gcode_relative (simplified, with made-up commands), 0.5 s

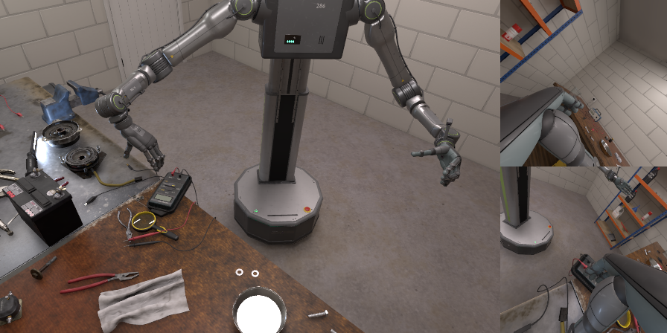R 534 -658 986, 2 -20 -98, 18 97 -19, 112, tips 18 -9 148, 25 121 149, 5 121 149, -15 121 145, -33 120 124. L 689 378 1081, 34 -94 -1, -93 -34 -11, 114, tips 18 13 147, 25 -124 148, 5 -124 149, -15 -125 145, -33 -123 122. Camera 1544 -342 1843, -74 7 -66, 6 100 4

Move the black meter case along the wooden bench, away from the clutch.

T1 G91 G1 X55.2 Y73.2 Z-12.8 A8.7 B0.7 C-5.6 S111.2
